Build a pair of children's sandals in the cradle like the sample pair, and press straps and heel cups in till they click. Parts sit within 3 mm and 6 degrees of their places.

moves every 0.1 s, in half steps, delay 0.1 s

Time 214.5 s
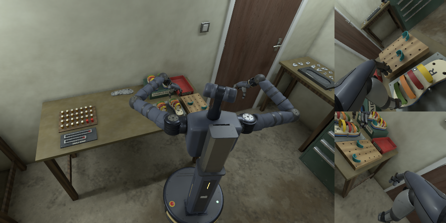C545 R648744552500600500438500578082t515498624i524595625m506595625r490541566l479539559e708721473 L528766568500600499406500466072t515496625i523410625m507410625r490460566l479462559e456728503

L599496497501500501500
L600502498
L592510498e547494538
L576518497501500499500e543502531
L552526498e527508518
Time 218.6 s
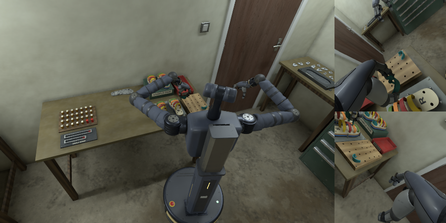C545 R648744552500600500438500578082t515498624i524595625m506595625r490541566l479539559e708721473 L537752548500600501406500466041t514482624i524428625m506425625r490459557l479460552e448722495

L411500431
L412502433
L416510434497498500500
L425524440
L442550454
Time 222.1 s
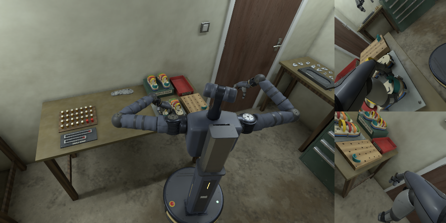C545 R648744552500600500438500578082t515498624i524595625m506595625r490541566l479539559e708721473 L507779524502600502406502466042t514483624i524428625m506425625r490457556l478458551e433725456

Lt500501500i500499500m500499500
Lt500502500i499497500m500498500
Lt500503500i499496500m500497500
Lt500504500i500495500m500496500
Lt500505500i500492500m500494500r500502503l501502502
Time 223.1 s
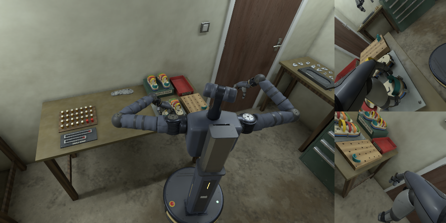C545 R648744552500600500438500578082t515498624i524595625m506595625r490541566l479539559e708721473 L507779524502600502406502466059t514490625i523417625m506416625r490460562l478460556e433725456

L500496500r500500502l501501503
L500476500r500500502l500500503
L501452501r500500502
L514442506
L533446513
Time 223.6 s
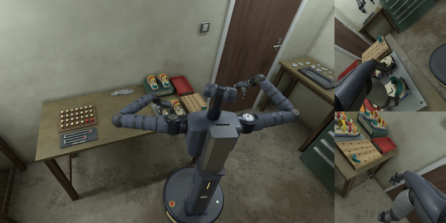C545 R648744552500600500438500578082t515498624i524595625m506595625r490541566l479539559e708721473 L507772524502600502406502466059t514490625i523417625m506416625r490460565l479461560e433725457

L562458522e514496573
L586470535e526498602
L601480541499500501500e536506614
Re501496499 L603488541e546508616
L603494538
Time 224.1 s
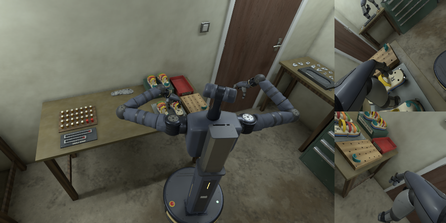C545 R648744553500600500438500578082t515498624i524595625m506595625r490541566l479539559e708720473 L527763532501600501406501466059t514490625i523417625m506416625r490460566l479461560e441725482

L603498538
L605498539
L603500541500500500500
L603500541e585494584
L603502541e587494575
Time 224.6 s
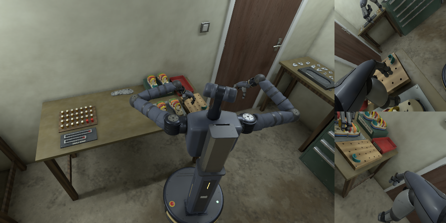C545 R648744552500600500438500578082t515498624i524595625m506595625r490541566l479539559e708720473 L555763543500600500406500466059t514490625i523417625m506416625r490460566l479461560e461726508

L605508539e589498566
L601514538500500500500e594498559
L594518536
L582526534
L552536521
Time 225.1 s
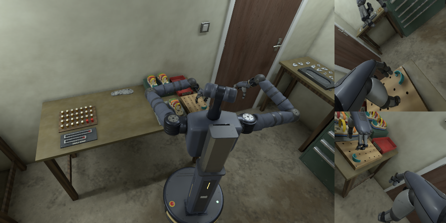C545 R648744552500600500438500578082t515498624i524595625m506595625r490541566l479539559e708721473 L582766553500600500406500466059t514490625i523417625m506416625r490460566l479461560e485726523

L524540510
L504526504
hold
hold
hold
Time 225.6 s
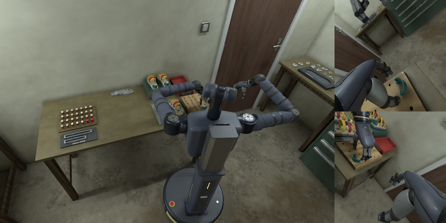C545 R648744552500600500438500578082t515498624i524595625m506595625r490541566l479539559e708721473 L587772555500600500406500466059t514490625i523417625m506416625r490460566l479461560e488729524

hold
hold
hold
L497500500
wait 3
L506512494
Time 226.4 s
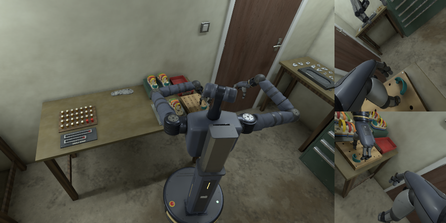C545 R648744552500600500438500578082t515498624i524595625m506595625r490541566l479539559e708721473 L586772555500600500406500466059t514490625i523417625m506416625r490460566l479461560e487729524

L510526490499498501500
L508534491
L503536497
L500530500
L499522501
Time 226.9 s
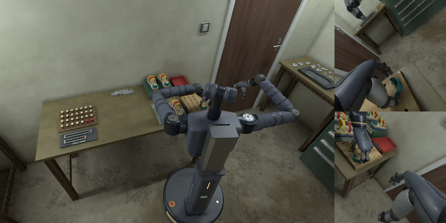C545 R648744552500600500438500578082t515498624i524595625m506595625r490541566l479539559e708721473 L588780553499600499406499465059t514490625i523417625m506416625r490460566l479461560e488733524

L500512500
hold
hold
hold
Lt501492500i500508500m500509500
Lt501488500i500512500m500512500
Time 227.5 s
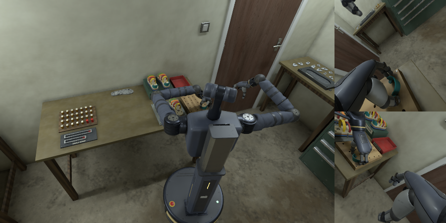C545 R648744552500600500438500578082t515498624i524595625m506595625r490541566l479539559e708721473 L588782554500600500406499465058t514490625i523417625m506417625r490460566l479461560e489734524

Lt500489500i500512500m500512500
Lt500502500i500512500m500502500
Lt500497499i500499500m500502499l500499499
Lt501491498i500498499m500503498r500500498l500499498
Lt501486498i499499499m500505498r500500497l501500497
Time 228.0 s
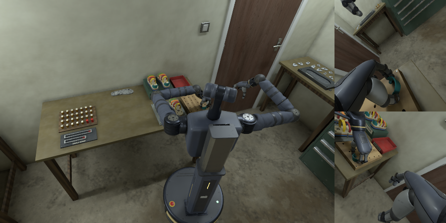C545 R648744552500600500438500578082t515498624i524595625m506595625r490541566l479539559e708721473 L588782554500600500406499465043t515485625i524429626m506425626r490460566l479461559e489734524

Lt500489498i499503499r500500497l501500497
L499486499t500489498i500506499m500509498r500500497
L499460499t500490499r500500497l501500498
L497440500r500500497l500500498e499462504
L493434499i499504499r500500497l500500498
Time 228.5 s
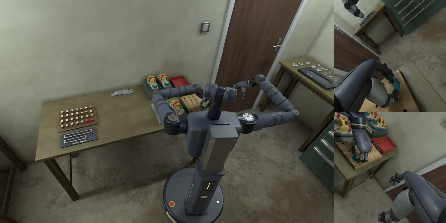C545 R648744552500600500438500578082t515498624i524595625m506595625r490541566l479539559e708721473 L588776553500600500406500465041t516482624i524429625m507425625r490460561l479461555e488730524

L475442492
L446456480t500490499i499502500m500506499r500499497l500499498
L419470471t500491499i500501500
L402482465t500490499i500502500l500499498
L394490462t500489498i500503499m499507498r499499499l500499499e405494442
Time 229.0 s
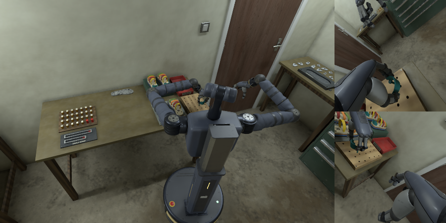C545 R648744552500600500438500578082t515498624i524595625m506595625r490541566l479539559e708721473 L575764549500600500406500465041t516482624i523428625m507425626r491459557l479460552e473726517

L394496462t500488498i500504499l500499499
L394500462r499498499
L392506461497500500500t500489498m500508498
L398510464
L412516469
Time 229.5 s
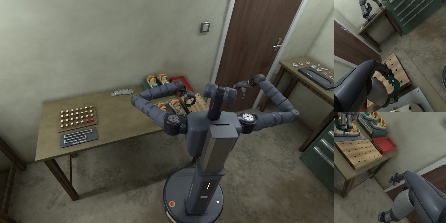C545 R648744552500600500438500578082t515498624i524595625m506595625r490541566l479539559e708721473 L546764539500600500406500465040t516482624i524429625m506425626r490457556l478459551e450727497

L438522478
L467530487t499491499i499502500m500507498e480504466
L489528497t499493499m500506499e491502486
hold
L500504500t500492499i500502500
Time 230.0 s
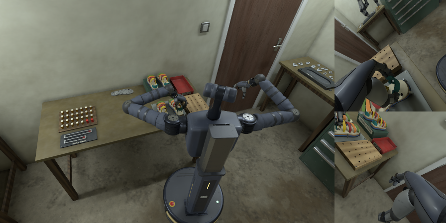C545 R648744552500600500438500578082t515498624i524595625m506595625r490541566l479539559e708721473 L535770535500600499406500465041t515483624i523428625m506425626r490457556l478459551e444728488

hold
hold
hold
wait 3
L501500499
L503504494500504497500
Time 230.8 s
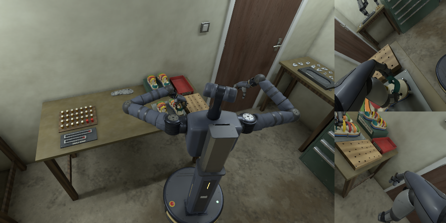C545 R648744552500600500438500578082t515498624i524595625m506595625r490541566l479539559e708721473 L535770535500600499406500465042t515483624i524428625m506425626r490457556l478459551e444728488

L503508494
L500510497501502499500
L500510500
L500510500
L500510500
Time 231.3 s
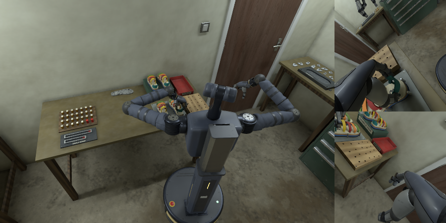C545 R648744552500600500438500578082t515498624i524595625m506595625r490541566l479539559e708721473 L535773534501600500406501467042t515483624i524428625m506425626r490457556l478459551e444729487

L500512500
L500512500
L500510500
L500510500
L499510499
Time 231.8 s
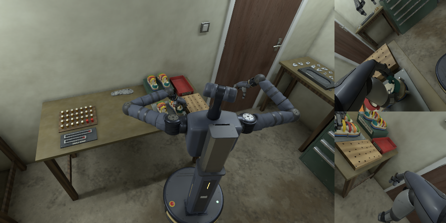C545 R648744552500600500438500578082t515498624i524595625m506595625r490541566l479539559e708721473 L535776534501600500406501467042t515483624i524428625m506425626r490457556l478459551e444730487

L499510499
L500510500
L500510500
L500510500
L500508500
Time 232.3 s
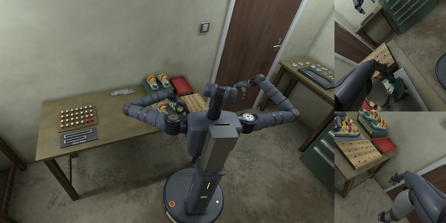C545 R648744552500600500438500578082t515498624i524595625m506595625r490541566l479539559e708721473 L535778534501600500406501467042t515483624i524428625m506425626r490457556l478459551e444731487

hold
hold
Lt500493499m500505498
Lt500498500i500501500m500502500
Lt500501500i500499500m500499500
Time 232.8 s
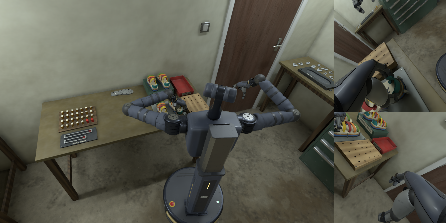C545 R648744552500600500438500578082t515498624i524595625m506595625r490541566l479539559e708721473 L535779534501600500406501467043t515484624i524428625m506424626r490457556l478459551e444732487

Lt500502500i500498500m500498500
Lt500503500i500496500m500497500
Lt500504500i500495500m500496500
Lt500502500i500497500
hold
hold
